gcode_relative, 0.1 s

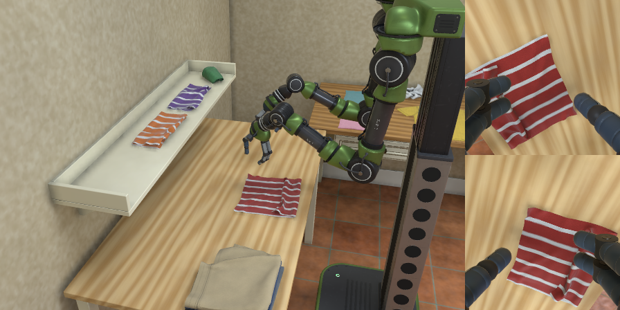R 535 -146 267, 20 0 -98, -88 -43 -18, 59, tips 0 -39 146, 12 37 146, -12 37 147. L 537 109 267, 20 0 -98, 88 -44 18, 60, tips 0 39 145, 12 -38 146, -12 -38 147. Base. Camera 192 1601 1182, 24 -82 -51, -96 -27 -2

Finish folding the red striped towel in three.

T1 G91 G1 X-11.7 Y6.5 Z-11.6 A-0.4 B1.0 C0.1 S59.6
T2 G91 G1 X-11.3 Y-2.8 Z-11.3 A-0.4 B1.0 C0.3 S60.5
